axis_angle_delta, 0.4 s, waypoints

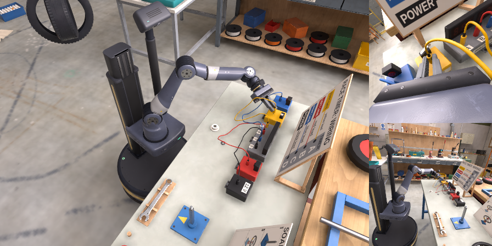R 596 382 78, 88 -14 -45, -16 -99 -1, 12. Base. Camera 969 -606 1059, -49 46 -74, 72 70 -4

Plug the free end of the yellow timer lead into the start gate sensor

position: 0.1 0.0 -0.8; rotation: -0.09 0.97 0.22 0.4; gripper: 0.0
base: 0.0 0.0 0.0
